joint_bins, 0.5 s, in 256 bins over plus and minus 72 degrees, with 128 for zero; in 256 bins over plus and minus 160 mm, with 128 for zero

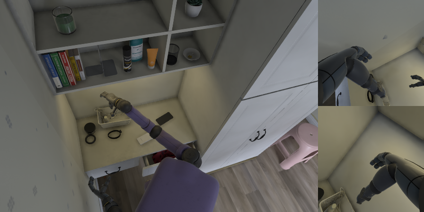R joints 68 21 -14 79 5 -80 23, 696 -362 452, 44 -13 -89, 83 -30 46, 83, tips 17 -11 104, 26 92 107, 7 92 107. L joints 23 14 -25 139 11 -68 115, 461 70 399, 44 -90 -3, -87 -43 22, 83, tips 17 11 104, 26 -92 107, 7 -92 107. Torso joints 412. Camera 118 291 1688, 18 -53 -83, -89 -44 9

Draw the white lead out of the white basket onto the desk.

134 127 127 123 111 101 143 255 128 128 128 128 128 128 128 128 128 128 128 128 128 128 128 128 255 128 128 128 128 128 128 128 128 128 128
